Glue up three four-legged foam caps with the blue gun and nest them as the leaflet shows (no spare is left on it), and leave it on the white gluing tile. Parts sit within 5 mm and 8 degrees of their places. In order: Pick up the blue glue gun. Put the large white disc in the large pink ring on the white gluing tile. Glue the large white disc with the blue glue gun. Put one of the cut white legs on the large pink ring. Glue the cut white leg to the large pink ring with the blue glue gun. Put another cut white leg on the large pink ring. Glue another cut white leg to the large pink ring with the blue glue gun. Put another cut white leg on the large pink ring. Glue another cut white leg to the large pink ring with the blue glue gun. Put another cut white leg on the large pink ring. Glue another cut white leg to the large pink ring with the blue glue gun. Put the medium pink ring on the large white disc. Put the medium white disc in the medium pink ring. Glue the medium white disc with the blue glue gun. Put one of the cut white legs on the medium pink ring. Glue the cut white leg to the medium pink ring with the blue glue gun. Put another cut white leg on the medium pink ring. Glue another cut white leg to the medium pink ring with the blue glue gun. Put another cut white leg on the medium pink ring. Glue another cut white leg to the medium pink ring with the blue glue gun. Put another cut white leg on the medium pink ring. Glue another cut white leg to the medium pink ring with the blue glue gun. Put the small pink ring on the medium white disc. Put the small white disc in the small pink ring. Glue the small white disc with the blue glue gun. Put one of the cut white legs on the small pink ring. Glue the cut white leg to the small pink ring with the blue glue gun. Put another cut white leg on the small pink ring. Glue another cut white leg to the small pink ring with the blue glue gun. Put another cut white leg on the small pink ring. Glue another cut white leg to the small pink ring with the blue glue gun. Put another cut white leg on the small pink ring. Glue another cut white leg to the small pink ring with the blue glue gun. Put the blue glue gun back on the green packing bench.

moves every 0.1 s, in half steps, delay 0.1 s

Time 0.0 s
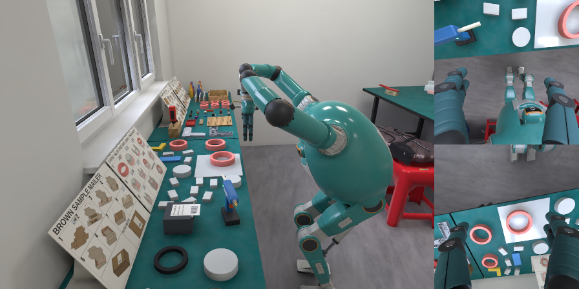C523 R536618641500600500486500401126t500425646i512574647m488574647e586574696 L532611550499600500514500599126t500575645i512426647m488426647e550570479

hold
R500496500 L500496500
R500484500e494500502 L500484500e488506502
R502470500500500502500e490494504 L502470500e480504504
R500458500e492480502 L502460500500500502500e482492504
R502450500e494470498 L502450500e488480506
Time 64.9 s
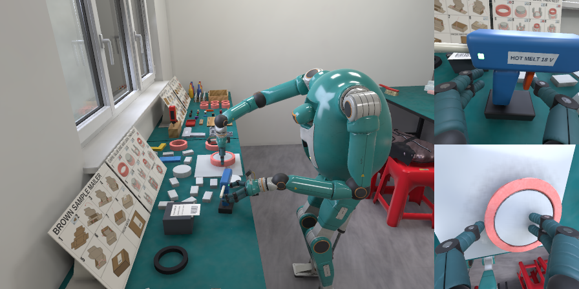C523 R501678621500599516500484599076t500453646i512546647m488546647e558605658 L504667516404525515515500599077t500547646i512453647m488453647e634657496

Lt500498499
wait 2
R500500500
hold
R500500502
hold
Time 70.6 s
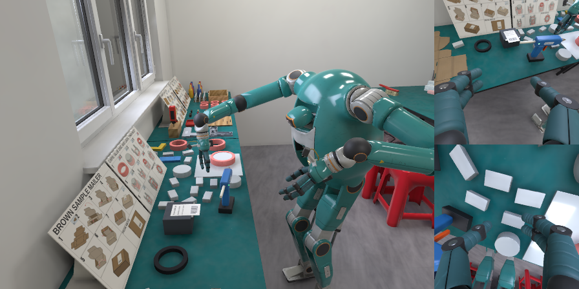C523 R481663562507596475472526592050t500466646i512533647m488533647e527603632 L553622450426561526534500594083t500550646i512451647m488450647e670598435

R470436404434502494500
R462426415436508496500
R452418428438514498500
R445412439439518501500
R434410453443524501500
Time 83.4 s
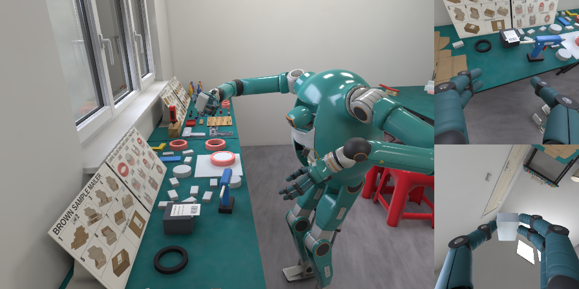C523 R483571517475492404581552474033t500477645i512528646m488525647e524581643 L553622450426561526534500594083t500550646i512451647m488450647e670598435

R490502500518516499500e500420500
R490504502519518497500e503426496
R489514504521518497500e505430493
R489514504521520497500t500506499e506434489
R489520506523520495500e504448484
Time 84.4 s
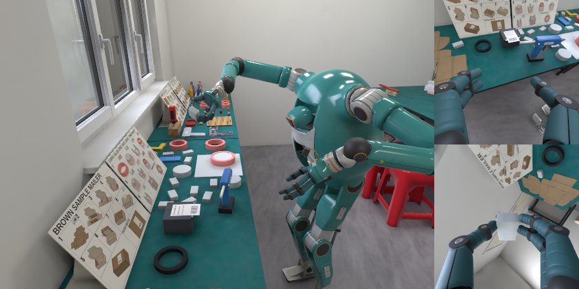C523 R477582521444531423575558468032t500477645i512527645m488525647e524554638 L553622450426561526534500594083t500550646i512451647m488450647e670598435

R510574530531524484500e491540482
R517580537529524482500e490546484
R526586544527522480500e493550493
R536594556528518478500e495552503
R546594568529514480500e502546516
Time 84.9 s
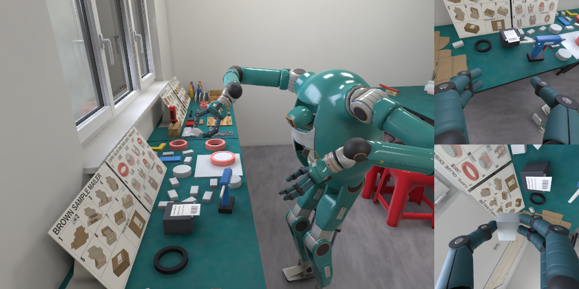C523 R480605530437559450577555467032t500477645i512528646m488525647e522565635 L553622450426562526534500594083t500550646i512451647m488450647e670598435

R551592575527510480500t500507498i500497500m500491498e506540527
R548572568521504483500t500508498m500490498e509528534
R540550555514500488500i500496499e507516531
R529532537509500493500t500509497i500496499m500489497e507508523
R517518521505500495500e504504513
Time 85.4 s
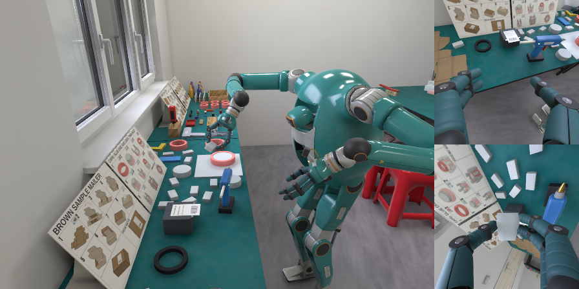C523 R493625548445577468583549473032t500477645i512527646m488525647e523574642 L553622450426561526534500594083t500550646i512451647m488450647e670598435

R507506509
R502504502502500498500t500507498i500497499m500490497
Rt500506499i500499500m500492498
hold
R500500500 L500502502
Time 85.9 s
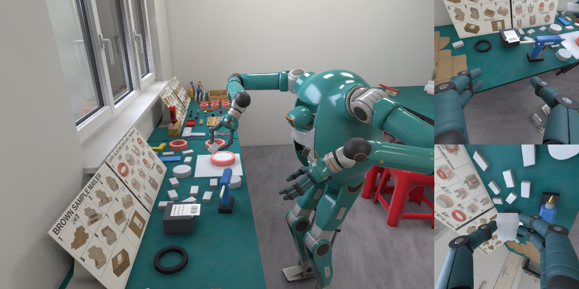C523 R495628551446579470584547474032t500477645i512527646m488525647e524575644 L553622450426561526534500594083t500550646i512451647m488450647e670598435

R505492507503500496500 L493510517500498502500
R512486516506500489500 L486522538501498504500
R520494525511500479500 L476540561502494510500
R526510530518500472500 L468552578504492515500
R531532535524500465500 L460558589505492517500e470600534
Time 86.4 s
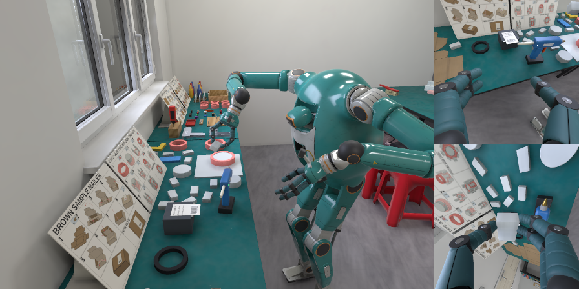C523 R498626555453584474588542476032t500477646i512527646m488525647e524572645 L550627457423559525532501595083t500550646i512451647m488450647e669601436

R537548538526500460500 L453560592505490519500e465630557
R539560536527500456500 L453562598505490519500e465640584
R536564530527500458500 L456560602503490519500
R528568514524500463500 L460560601503492519500
R522570501519500471500 L460564599503492519500
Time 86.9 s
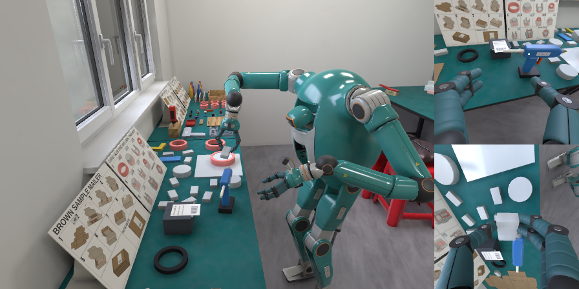C523 R508639564486599495598513483032t500477646i512527646m488525647e523573641 L537643482412544521523501597083t500550646i512451647m488450647e660634454

R512556488511500483500 L455560596503492517500
R505540481 L449560593503492517500
R500522484 L446556585504494515500
R499508494500500500500 L450550573504494511500
L456536552
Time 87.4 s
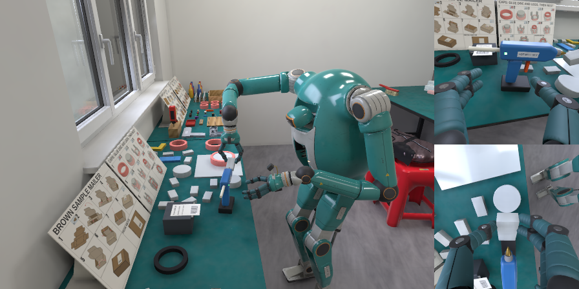C523 R512652562501600505599500484032t500477646i512527646m488525647e522581632 L526657506406530516517501599083t500550646i512451647m488450647e653654488

L463526531500500502500
L478514513
hold
L500500500
hold
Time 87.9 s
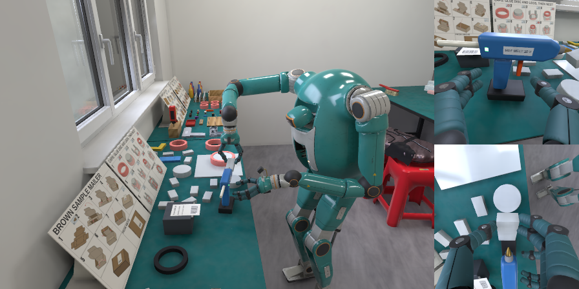C523 R512653562501600505599500484032t500477646i512527646m488525647e522581632 L516664516405526515516500599083t500550646i512451647m488450647e647656498

L498500500t500499500i500501500m500502500
R499498496498496500500 L486504502t500496500i500502500
R497496491496490501500 L471510506t500499500i500501500m500501500
R496498485496490501500 L464512509t500497500i500502500m500502500
R497500479 L464510509t500501500i500501500m500501500
R498500484 L469510505
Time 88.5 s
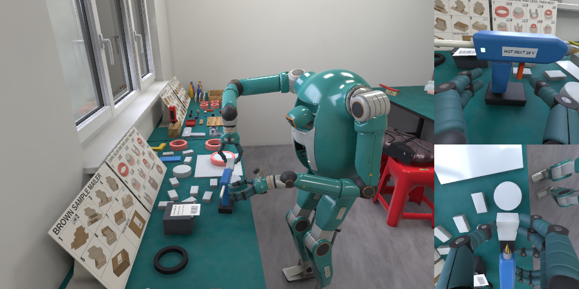C523 R511652560500600503599500489032t500477646i512527646m488525647e522581632 L511666517405526515516500599079t500548646i512452647m488452647e642657499

R499498494 L473508502e472502498
L480504497e479500491
R500500500 L487504494e485500490
L491500493
hold
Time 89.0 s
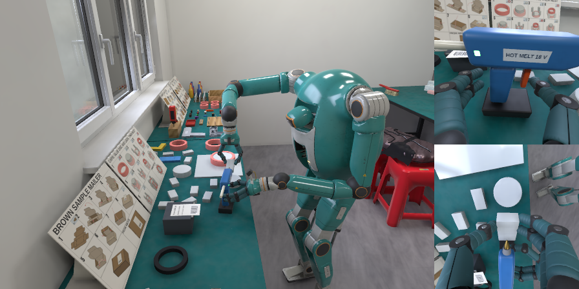C523 R511652558500600502599500489032t500477646i512527646m488525647e521582630 L505668517405526515516500599079t500549646i512452647m488452647e635657498

hold
Lt500498500i500502500m500502500
Lt500496500i500505500m500505500
hold
Li500505500m500505500
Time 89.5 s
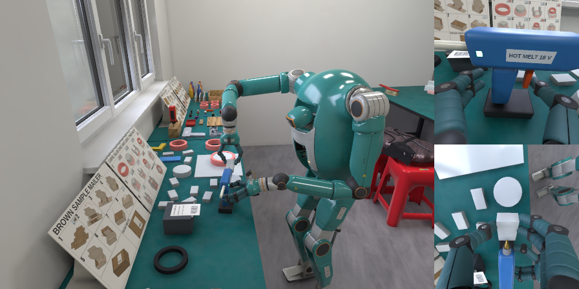C523 R511652558500600502599500489032t500477646i512527646m488525647e521582630 L504668516405526515516500599076t500547646i512454647m488454647e635657497

Lt500502500i500505500m500505500
Li500505500m500505500
Li500505500m500505500
Li500505500m500505500
Li500505500m500505500
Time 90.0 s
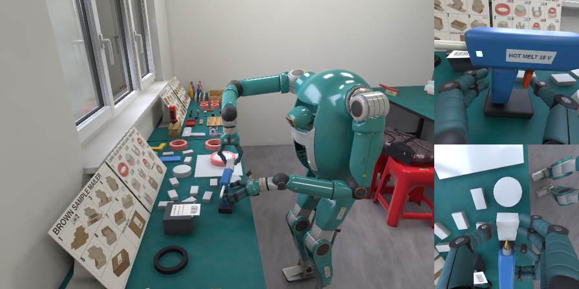C523 R511652558500600502599500489032t500477646i512527646m488525647e521582630 L504668516405526515515500599069t500548646i512462647m488462647e635657497

Li500505500m500505500
Li500505500m500505500
Li500505500m500505500
Li500505500m500505500
Li500505500m500500499
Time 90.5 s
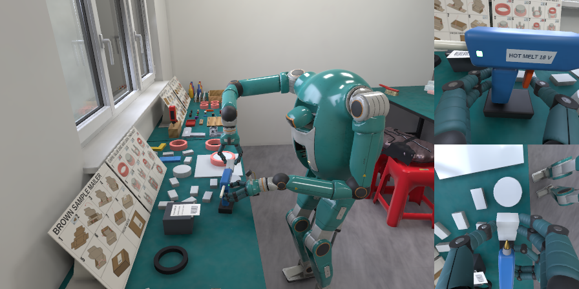C523 R511652558500600502599500489032t500477646i512527646m488525647e521582630 L504668516405526515515500599063t500548646i512469647m488468647e635657497

Li500505500
Lt500496499i500503499m500504499
Lt500485498i500510497m500512498
Lt500474496i500518495m500520496
Lt500472495i500521493m500522494
L502500502502500500500t500474494i500523493m500524493
Lt500475494i500525493m500526493
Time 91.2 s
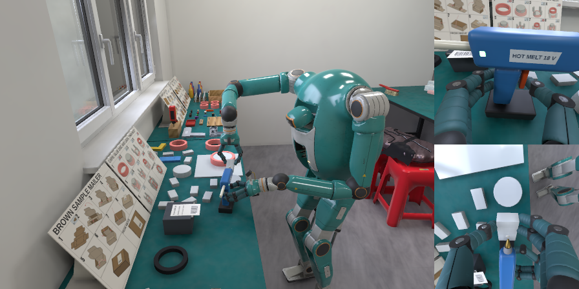C523 R511652558500600503599500489032t500477646i512527646m488525647e521582630 L504668516405526515515500599047t500538645i512475646m488473646e635657497

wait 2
Lt500478495i500520494m500521494
Lt500490499i500508498m500509498
Lt500501500i500499500m500499500
Lt500502500i500498500m500498500
Lt500502500i500497500m500497500
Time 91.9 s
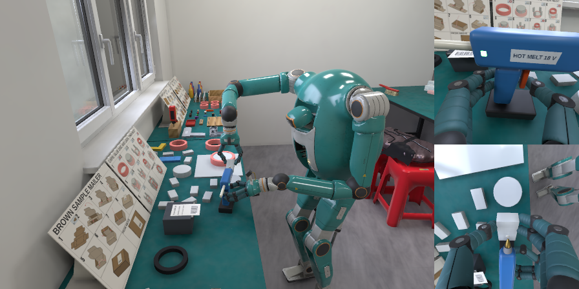C523 R511652558500600503599500489032t500477646i512527646m488525647e521582630 L504668516405526515515500599051t500541645i512474647m488472647e635657498

Lt500501500i500497500m500498500
Lt500506500i500484499m500486499
Lt500511500i500478499m500480499
Lt500511500i500483499m500483499
Lt500506500i500492500m500493500
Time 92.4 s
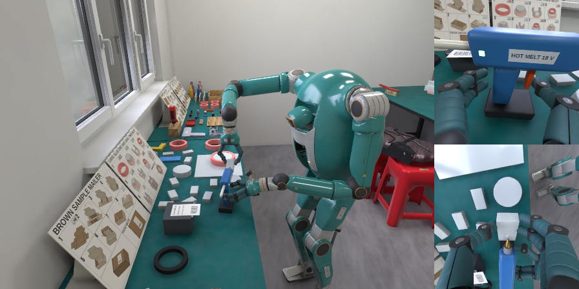C523 R511652558500600502599500489032t500477646i512527646m488525647e521582630 L504668517405526515515499599073t500550645i512461647m488460647e635657497

Lt500498500i500499500
Lt500493500i500501500m500502500
R500500502 Lt500492500
R503500521 Lm500501500
R507500546500498500500
R502490565499492504500
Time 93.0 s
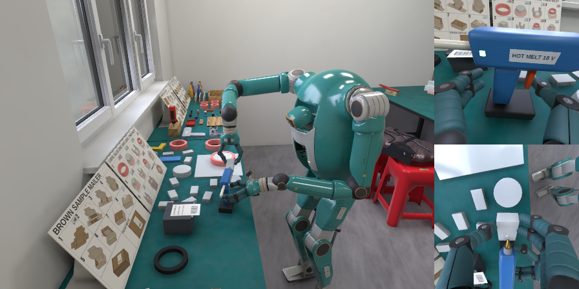C523 R511652560500600503599500489032t500477646i512527646m488525647e522582632 L504668516405526515515499599079t500550645i512453646m488453646e635657497

R493478574500482510500 Lt500497500
R484478575501470518500
R479486570504458527500 L500500500t500497500
R473494569509450532500e525470563
R468498574515442537500 Lt500497500
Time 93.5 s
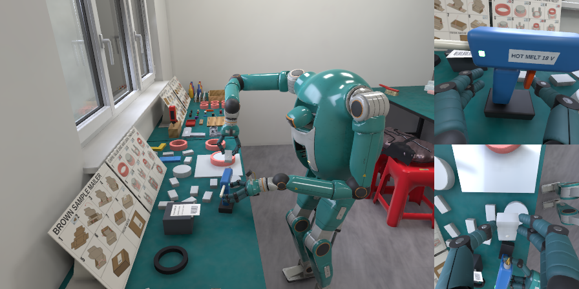C523 R508648578487599502599513511032t500477646i512527646m488525647e526576650 L504668517405526515515499599078t500549645i512453646m488453646e635657497

R464502577520438542500
R463510579524436544500
R461514581531436545500t500508497i500498499 Lt500497500
R461518581537440546500i500497499
R460522577542444545500
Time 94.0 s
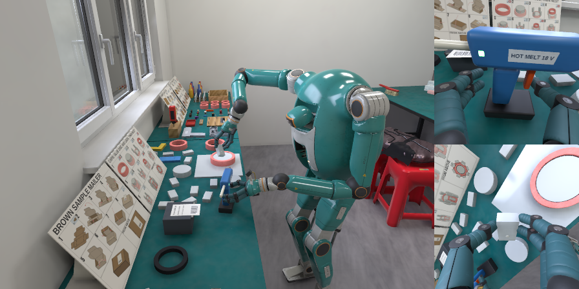C523 R498649599450586502566537566032t500477646i512527646m488525647e535571668 L504668517405526515515499599078t500548645i512453646m488453646e635657497

R460526577544446545500m500491498
R463530571544454543500t500509497i500496499m500490498
R466532566545460539500
R467536558543468535500
R472538550538474532500t500508498i500497500m500491498
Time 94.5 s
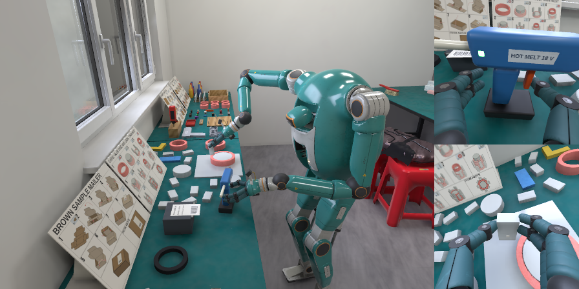C523 R487656619420560500514519597032t500477645i512527646m488525647e544576678 L504668517405526515515499599077t500548645i512453646m488453646e635657498

R479546543531480525500t500507498i500498500 Lt500497500
R482552538523488520500t500506498m500492498
R488550526514494512500
R494544515
R497528506 Lt500497501
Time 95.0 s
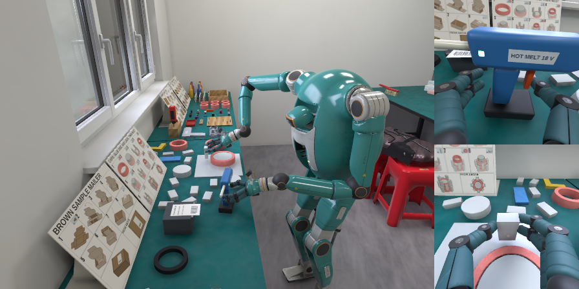C523 R481668630409542500497494600032t500477645i512528646m488525647e544586677 L504668517405526515515499599077t500548645i512453646m488453646e635657498

R500512502e495502495
hold
Lt500497500
hold
R508508501
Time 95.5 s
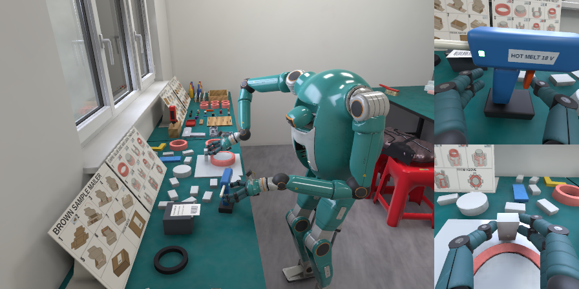C523 R481672631409542500497494600032t500477645i512528646m488525647e544588676 L504668517405526515515499599077t500547646i512453646m488453646e635657498

R516516504502504498500
R518516503
R514508500
Lt500498499
hold
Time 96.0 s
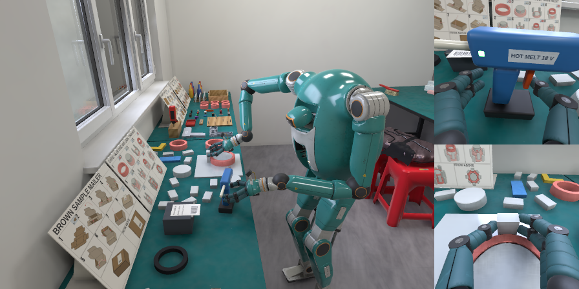C523 R484674631409542502499493600032t500477645i512528646m488525647e544590676 L504668517405526515515499599076t500547646i512453646m488453646e635657497

hold
R502500500 Lt500498500
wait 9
R502500498
hold
hold
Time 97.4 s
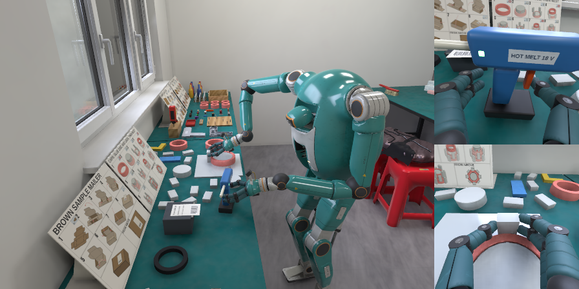C523 R485674631409542502499493600032t500477645i512528646m488525647e544590676 L504668517405526515515499599077t500548645i512453646m488453646e635657498

hold
Lt500497501
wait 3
R496500499
R492500501
hold
Lt500498499
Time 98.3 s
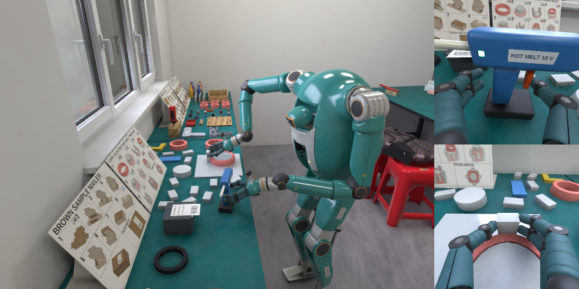C523 R484674631409542502499493600032t500477645i512528646m488525647e544590676 L504668517405526515515499599077t500547646i512453646m488453646e635657497

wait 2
Rt500503499i500499499m500496499
Rt500499500i500499500m500499500
Rt500499500i500502500m500502500
Rt500497500i500503500m500503500
Rt500497500i500505500m500504500
Rt500491500i500507500m500507500
Ri500504500
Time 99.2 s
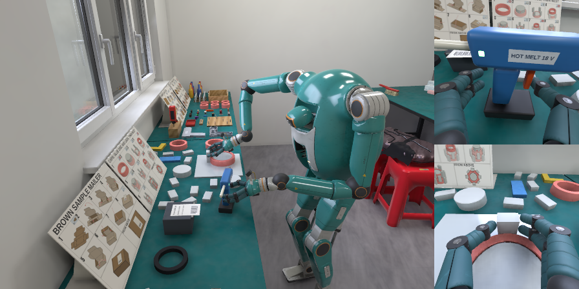C523 R484674631409542502498493600040t500473645i512531646m488529647e544590676 L504668517405526515515499599077t500548645i512453646m488453646e635657498

Ri500501501m500504500
hold
Rm500500499
R506490499
R516470498 Lt500497501
R522452491496502497500
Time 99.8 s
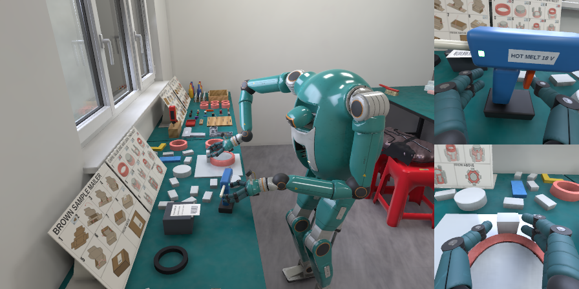C523 R484674631409542502498493600050t500466645i512533647m488533647e544589676 L504668517405526515515499599077t500548645i512453646m488453646e635657498

R522444477492502497500
R514454462483504491500
R504470450468508485500
R496484437455514477500 Lt500498500
R495492426448518472500
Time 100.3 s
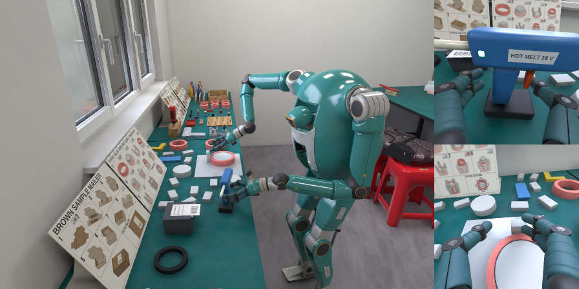C523 R488662624413549499502507600050t500466645i512533647m488533646e545582679 L504668517405526515515499599077t500547646i512453646m488453646e635657498

R495494416442524467500
R494496408439528460500 Lt500498499
R493496402440532456500
R493500400441536452500
R493502400445540451500
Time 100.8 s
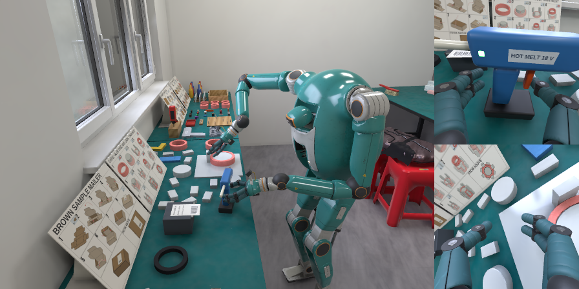C523 R487661601431571486534550580050t500466645i512533647m488533646e539581672 L504668517405526515515499599077t500548645i512453646m488453646e635657498

R493504400449544450500e462506444
R493506400454546446500e461510437
R491506401458546445500
R493510404464546446500
R494510408469546449500
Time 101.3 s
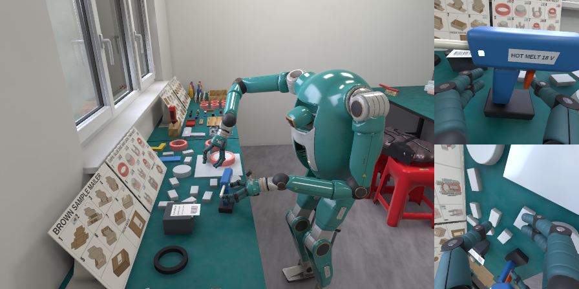C523 R486663574460587472583547530050t500466645i512533647m488533646e530584657 L504668517405526515515499599077t500548645i512453646m488453646e635657498

R494514420477540452500
R494514432482534459500
R495516441487530466500
R498518447490524470500 Lt500497501
R497520453493518479500
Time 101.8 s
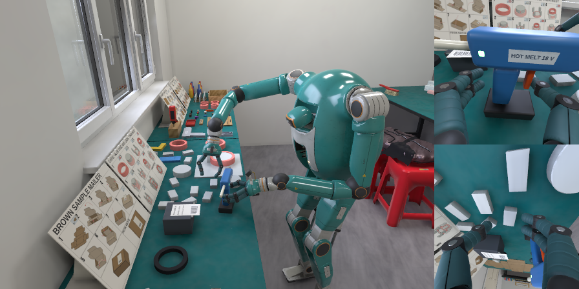C523 R485667553486592463599511490050t500466645i512533647m488533646e525592639 L504668517405526515515499599077t500548645i512453646m488453646e635657498

R498526463498510490500
R500522476499504496500
R500512490 Lt500498500
hold
hold
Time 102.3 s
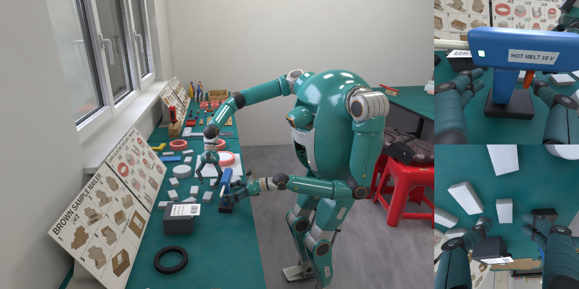C523 R485672544493592461598499481050t500466645i512533647m488533646e524597630 L504668517405526515515499599077t500547646i512453646m488453646e635657498

R500500500
R500512500
R500530500
R502546498 Lt500498499
R501548496
R499546494
